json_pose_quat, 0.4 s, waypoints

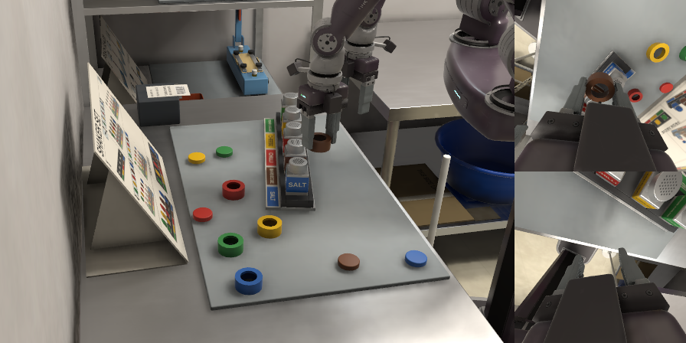R 365 -44 149, 1 0 -100, 66 -75 0, 66. L 450 175 158, 0 1 -100, 84 55 1, 50. Base. Camera 518 1411 796, 4 -86 -51, -100 -6 2
{"right": {"position": [0.365, -0.044, 0.149], "rotation": [0.000, -0.936, -0.351, -0.005], "gripper": 0.066}, "left": {"position": [0.450, 0.175, 0.158], "rotation": [0.001, -0.475, -0.880, -0.008], "gripper": 0.050}, "base": [0.000, 0.000, 0.000]}

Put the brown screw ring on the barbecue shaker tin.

{"right": {"position": [0.363, -0.045, 0.148], "rotation": [0.001, -0.936, -0.351, -0.002]}, "left": {"position": [0.494, 0.096, 0.151], "rotation": [0.000, -0.298, -0.955, -0.006], "gripper": 0.040}}
